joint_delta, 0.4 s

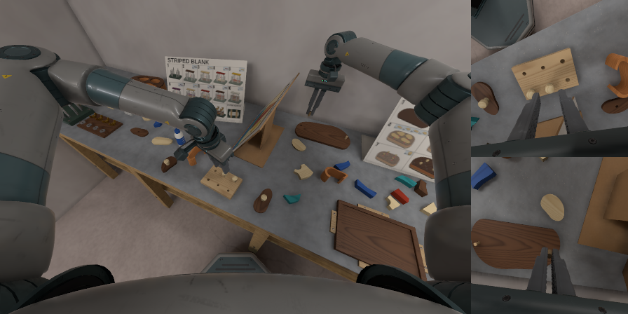R joints 92 38 -89 67 -90 92 -126, 742 -347 138, 0 0 -100, 42 91 0, 8. L joints 98 28 -104 131 -102 73 -115, 463 51 96, 15 -13 -98, 65 76 0, 36. Torso joints 739. Base. Head 0 52. Camera 132 -1 578, 62 0 -79, 0 -100 0

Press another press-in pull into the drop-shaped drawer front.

R498500500500499498500492 L456486466474438481504500 T503 B500500500
